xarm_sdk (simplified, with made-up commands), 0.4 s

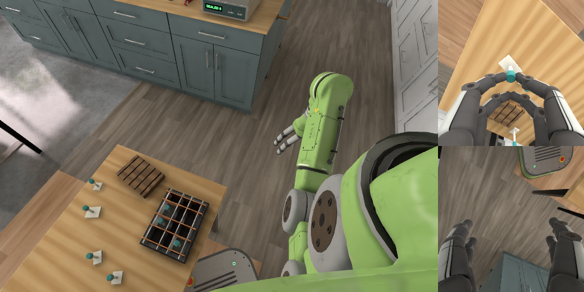R 384 -413 973, 0 0 -100, 19 98 0, 126, tips 18 -74 147, 18 74 147, -18 74 147, -18 -74 147. L 134 553 898, -1 1 -100, 99 -15 -1, 11, tips 19 13 146, 18 -15 146, -18 -5 143, -18 5 143. Base. Camera 97 -22 1593, 51 -17 -84, -32 -95 0
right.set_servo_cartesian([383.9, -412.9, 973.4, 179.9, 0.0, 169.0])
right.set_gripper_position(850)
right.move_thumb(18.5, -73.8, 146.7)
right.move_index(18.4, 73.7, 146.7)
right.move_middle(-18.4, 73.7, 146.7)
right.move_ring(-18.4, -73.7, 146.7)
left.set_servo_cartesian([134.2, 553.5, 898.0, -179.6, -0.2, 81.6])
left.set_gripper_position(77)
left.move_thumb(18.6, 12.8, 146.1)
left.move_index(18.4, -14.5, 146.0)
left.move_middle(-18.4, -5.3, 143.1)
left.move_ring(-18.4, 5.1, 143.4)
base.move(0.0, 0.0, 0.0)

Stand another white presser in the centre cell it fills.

right.set_servo_cartesian([384.1, -413.5, 973.0, 179.8, -0.1, 169.0])
left.set_servo_cartesian([226.9, 480.1, 907.0, -179.9, 0.1, 85.7])
left.set_gripper_position(0)
left.move_thumb(18.7, -3.7, 138.6)
left.move_index(18.4, 9.9, 134.5)
left.move_middle(-18.4, 8.1, 136.1)
left.move_ring(-18.4, -9.4, 135.4)
base.move(0.1, 0.1, 0.0)
